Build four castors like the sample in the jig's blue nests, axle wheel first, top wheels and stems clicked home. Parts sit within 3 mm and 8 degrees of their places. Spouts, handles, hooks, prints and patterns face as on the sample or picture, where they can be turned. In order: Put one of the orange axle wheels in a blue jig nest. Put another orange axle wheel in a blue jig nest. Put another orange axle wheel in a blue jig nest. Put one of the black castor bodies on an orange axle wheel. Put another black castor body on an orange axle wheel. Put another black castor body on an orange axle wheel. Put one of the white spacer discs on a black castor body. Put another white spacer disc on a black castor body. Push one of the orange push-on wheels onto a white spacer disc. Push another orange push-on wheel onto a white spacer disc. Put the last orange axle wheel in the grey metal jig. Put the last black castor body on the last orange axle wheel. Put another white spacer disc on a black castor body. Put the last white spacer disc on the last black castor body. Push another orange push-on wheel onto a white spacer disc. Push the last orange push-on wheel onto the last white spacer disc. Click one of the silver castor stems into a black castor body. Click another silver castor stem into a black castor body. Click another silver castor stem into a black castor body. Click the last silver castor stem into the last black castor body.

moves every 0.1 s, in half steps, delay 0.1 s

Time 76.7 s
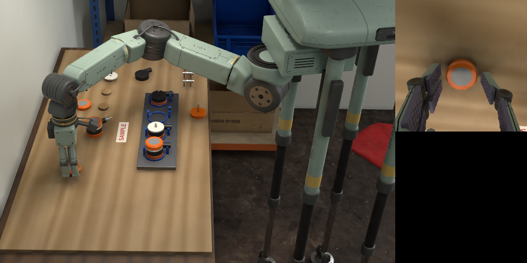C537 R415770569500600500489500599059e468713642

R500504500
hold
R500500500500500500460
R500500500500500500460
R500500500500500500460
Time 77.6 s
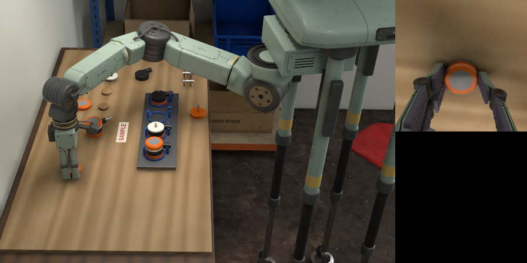C537 R415772569500600500489500599048e468714642

R500500500500500500490
hold
hold
hold
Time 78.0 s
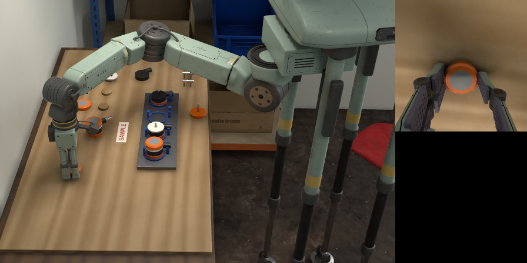C537 R415772569500600500489500599048e468714642

hold
R500488500
R500470500
R503442504
R512424508
R533422523
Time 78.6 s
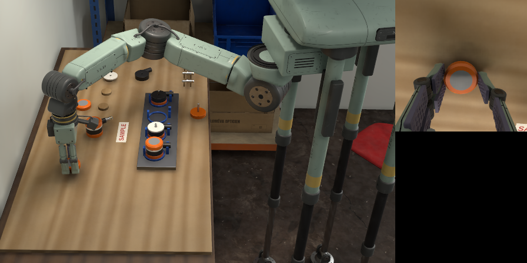C537 R415766569500600500489500599048e469711642

R556436536
R574464549
R584488556
R587500560
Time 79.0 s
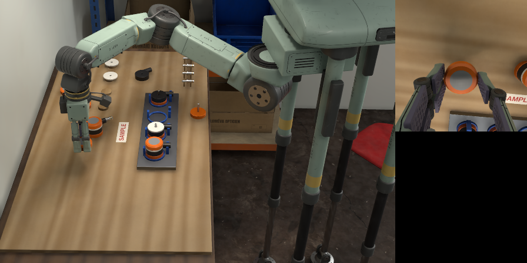C537 R426752576499600500489500599048e475703651

R589500559e557492576
R589500559e562492574
R588502558
R589502559
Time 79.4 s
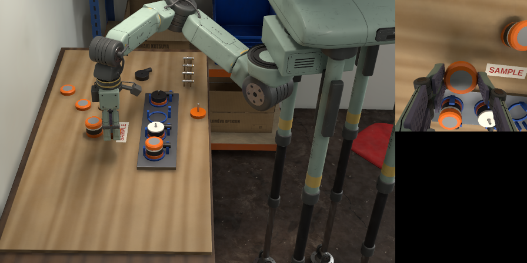C537 R444752588499600500489500599048e487702668

R588502558
R582502555
R578502551
R558500537
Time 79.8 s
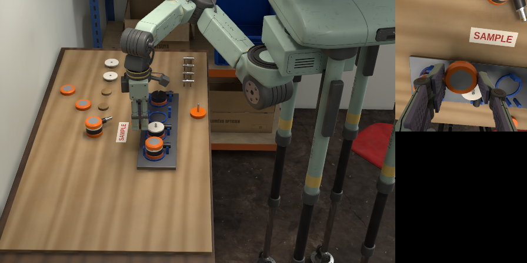C537 R463752601499600500489500599048e502703681

R535500524
R517502510
hold
hold
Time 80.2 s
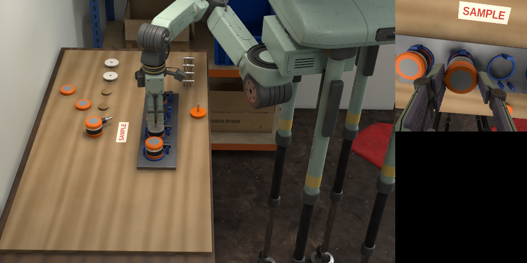C537 R471752606500600500489500599048e510705687

hold
R500510500
R500520500e503504504
R500524500e503506504
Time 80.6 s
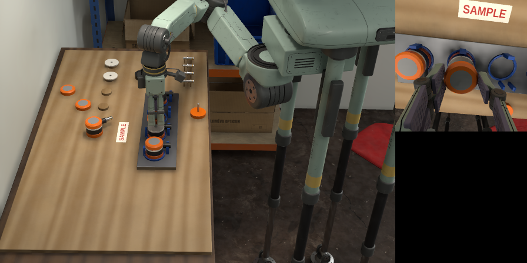C537 R471754606500600500489500599048e510705687

R499522502e501508503
R500520500e500508504
R500518500
R500518500
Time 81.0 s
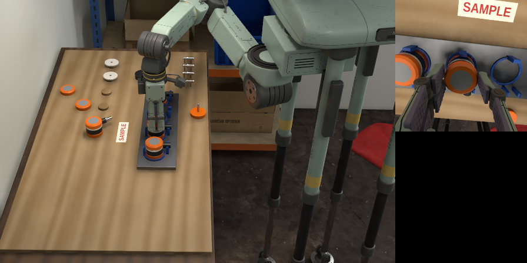C537 R471759606500600500489500599048e510706688

R500516500
R500520500
R500524500
hold
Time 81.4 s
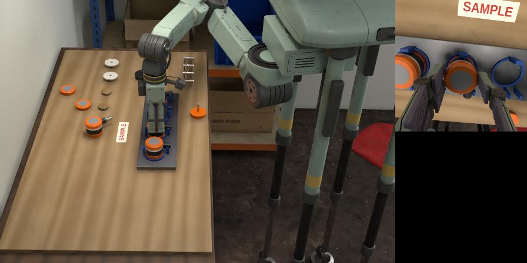C537 R471760606500600500489500599048e510707688

hold
R500512500
R500502500501500498511
R502500501
hold
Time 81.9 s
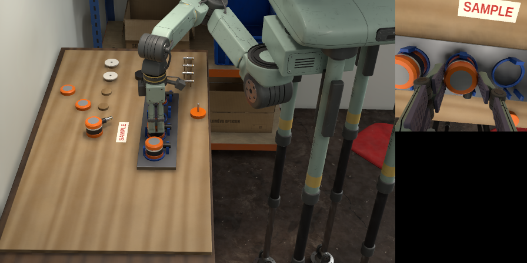C537 R471760606500600500489500599048e510707688

hold
R498496499
R498484499
R500472500
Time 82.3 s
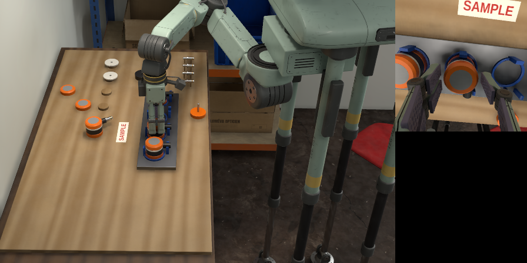C537 R471760606500600500489500599059e510707688

R500466500
R500466500
R500478500
hold
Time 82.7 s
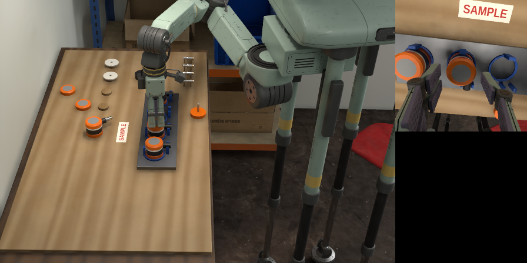C537 R471753606500600500489500599059e510705687

hold
hold
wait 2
B498496500
B494490500
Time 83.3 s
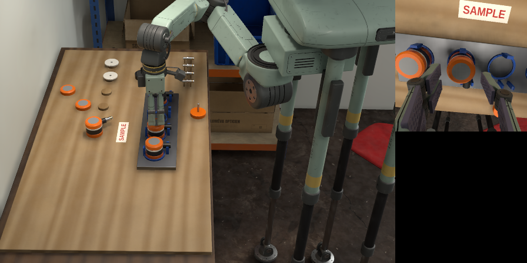C537 R471752606500600500489500599059e510704687

B490483500
B487476499
B485470499
B482465499
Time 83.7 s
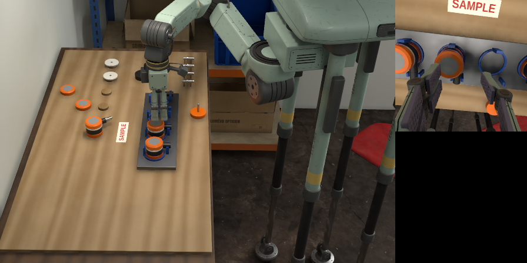C537 R474752613500600500489500599059e512704694

B480462500
B479460500
B479460499
B479460499
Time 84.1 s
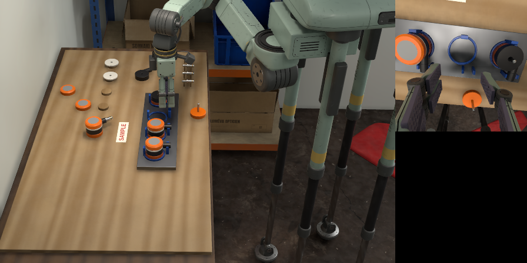C537 R479752631500600500489500599059e518704711

B480462499
B482465499
B485471499
B488476500
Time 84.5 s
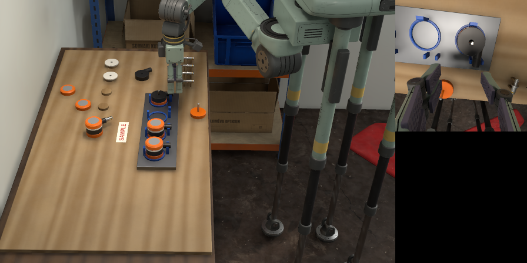C537 R484752649500600500490500599059e523704729

B490482500
B494489500
hold
hold
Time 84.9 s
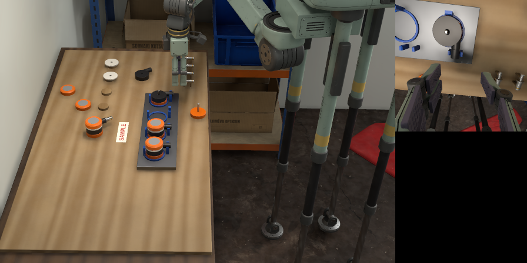C537 R487752658500600500490500599059e526704738

hold
hold
hold
R510500489
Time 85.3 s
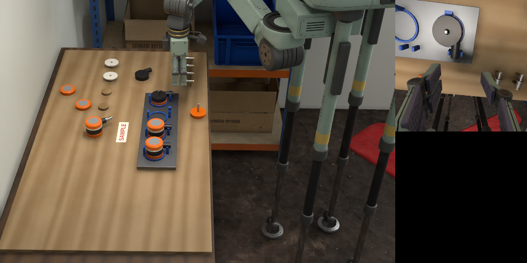C537 R487752658500600500490500599059e526704738

R521500475
R539500452
R551504436
R559512429
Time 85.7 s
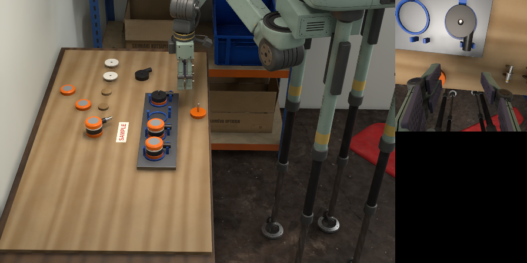C537 R493752650500600500490500599059e523702736

R555522436e454490462
R539528457e453520473
R519528478e467528486
R506518492
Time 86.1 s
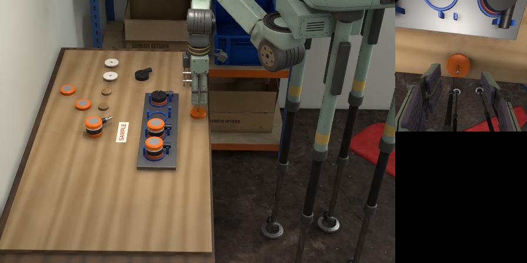C537 R502757639500600501489499599059e514700729

hold
hold
hold
R498512499
R500528500
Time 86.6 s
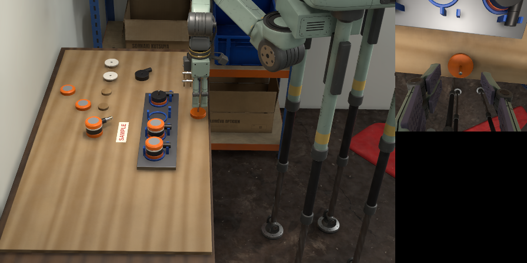C537 R503759638500600500490500599059e512702728

R501544498
R500554500
R500546500
R500528500
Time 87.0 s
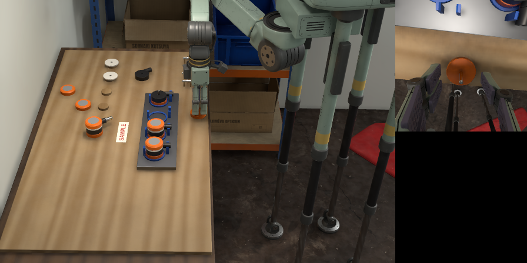C537 R503767638500600500489500599059e510706728

R503512499
hold
R500500500
R499500502500500500484
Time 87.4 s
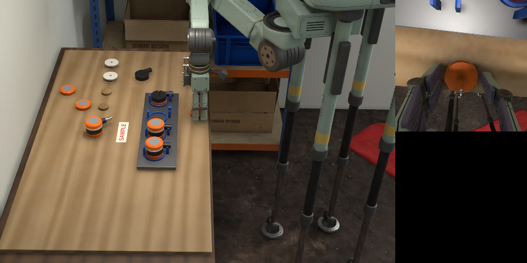C537 R503771638500600500490500599059e510707728

hold
R500500500
hold
hold
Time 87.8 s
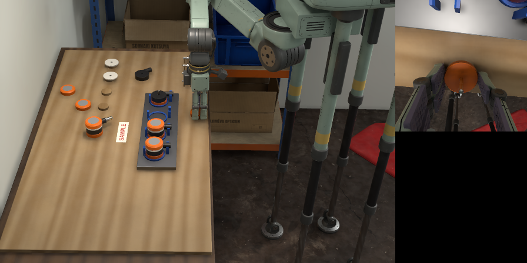C537 R503771638500600500490500599049e510707728

hold
hold
hold
R500488500
R498472499
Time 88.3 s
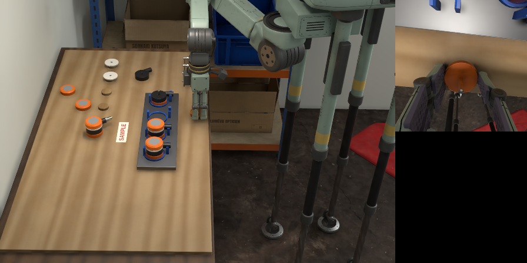C537 R503771638500600500490500599048e510707728

R494446499
R487428496
R461426488
R436442480
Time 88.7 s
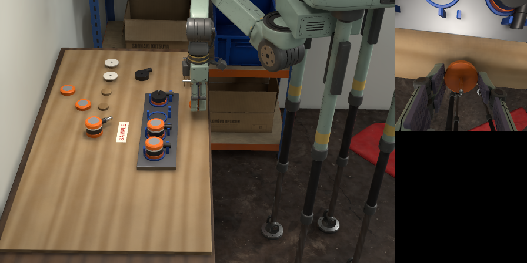C537 R501760638500600500490500599048e511703728

R417466473e471484464
R409490472e466490459
R409500472
R416502475
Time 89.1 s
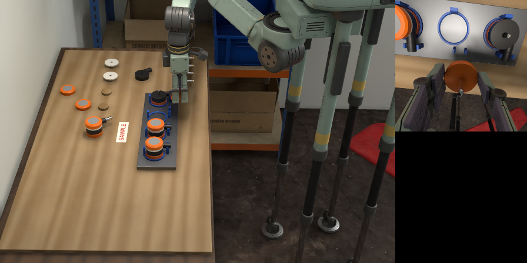C537 R485752633501600500490500599048e505700720

R440502482
R461500488
R481500493
hold
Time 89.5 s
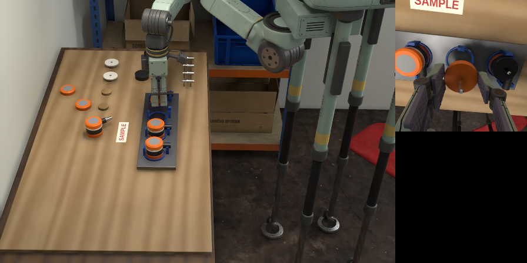C537 R472752629501600500490500599048e499701714

hold
hold
R502510501
R504524500
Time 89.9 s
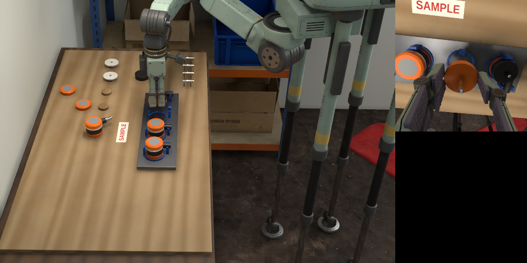C537 R471752628500600500490500599048e499701714

R504540500
R503552499
R501550498
R501542498
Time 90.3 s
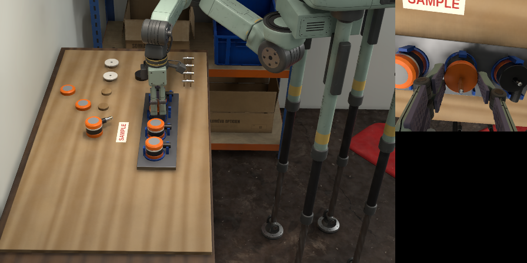C537 R472762628500600500490500599048e498704715

R498528499
R497520501
hold
hold
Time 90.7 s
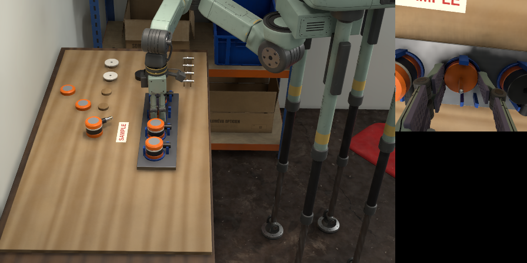C537 R471767628500600500490500599048e497708715

R500500500
hold
R500500500500500500511
hold
hold
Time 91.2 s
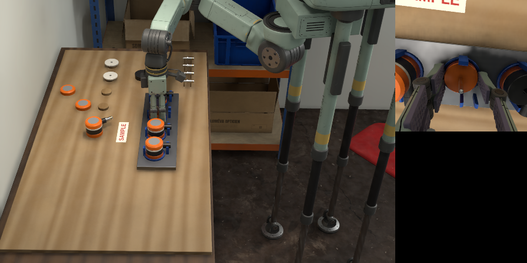C537 R471767628500600500490500599051e497708715

hold
R500498500
R500486500
R499466502
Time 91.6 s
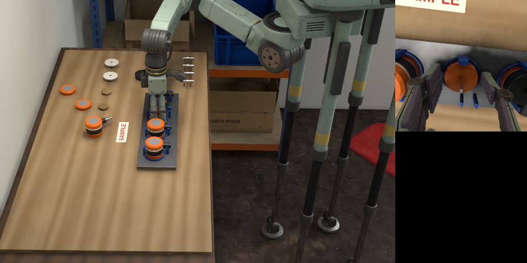C537 R471767628500600500490500599059e497708715

R497440510
R494422522500506500500
R488442548500530500500
R482474569500556500500
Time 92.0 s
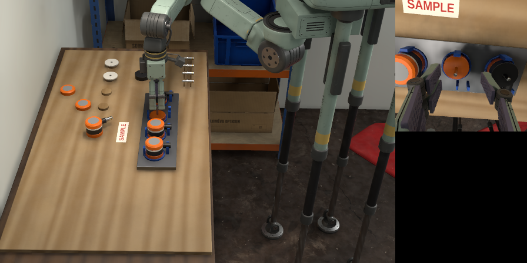C537 R471754632500600500494500600059e500703716

R479494576500570500500e553478546
R481498571500572500500
R483500567501574498500
R480502568501576498500e533512534
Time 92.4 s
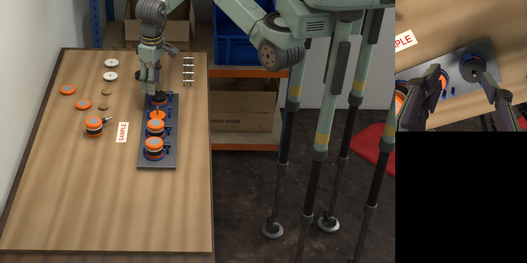C537 R467752647500600500543500590059e510699725

R480500568500574500500e531518533
R481500566500574500500e537502529
R483500567502576501500
R483500567502576501500
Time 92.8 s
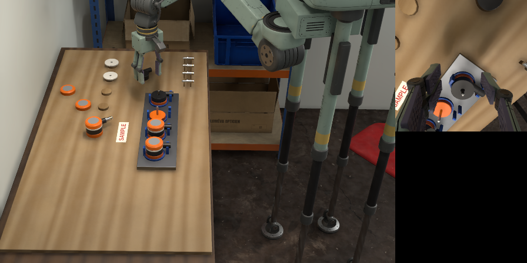C537 R463752662500600499584500554059e518700732

R480500568500574500500e527514522
R480500568500574500500e523520522
R481502566500574500500
R483502567502574501500
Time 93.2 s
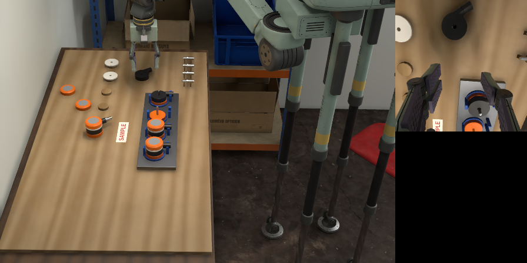C537 R459752676500600499600500501059e525701736

R482510569502572501500
R481520566500564500500
R486528547500540500500
R495528524500518500500
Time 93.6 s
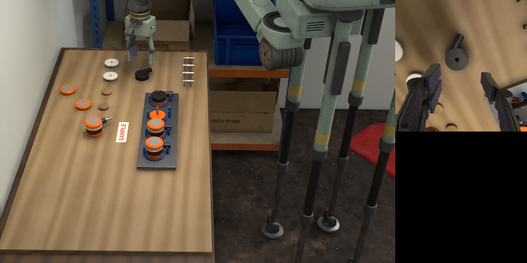C537 R455755690500600499588500453059e531699739

R498518508
hold
R500502500
hold
R500502500
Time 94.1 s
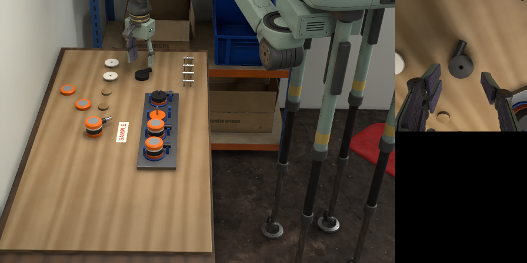C537 R455759692500600499586500450059e532701740

R500512500
R500526500
R498546499
R499558497
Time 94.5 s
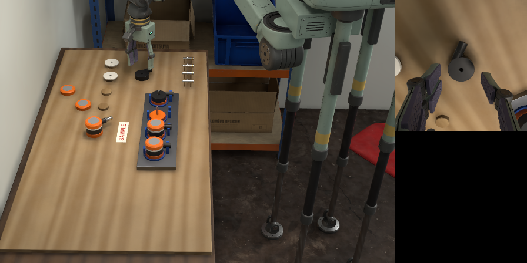C537 R454763692500600500586500450059e532702740

R501550498
R500532500
R500514500
hold
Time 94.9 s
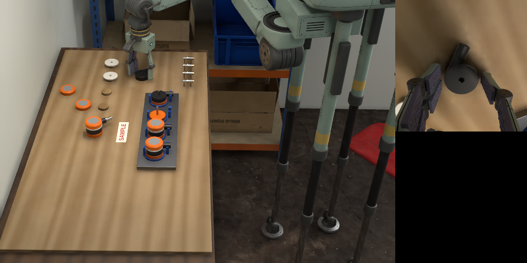C537 R454772692500600499587500450059e530706741

hold
R500500500500500500484
hold
hold
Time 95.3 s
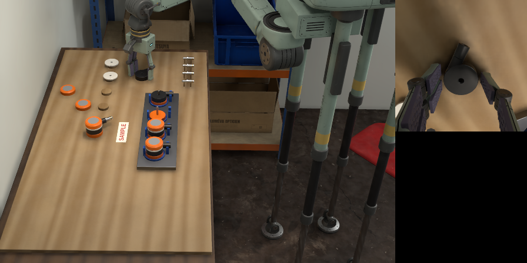C537 R454772692500600499587500450056e530706741

hold
hold
hold
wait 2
R500488500
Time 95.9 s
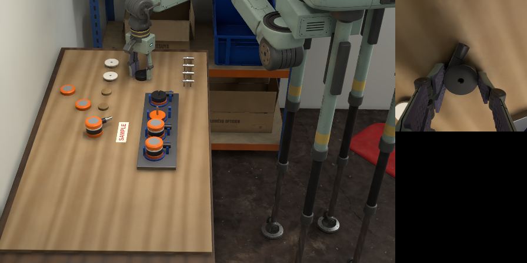C537 R454772692500600499587500450047e530706741

R500470500
R502444496500502500500
R503424488500504500500
R508424464501512498500e489476486
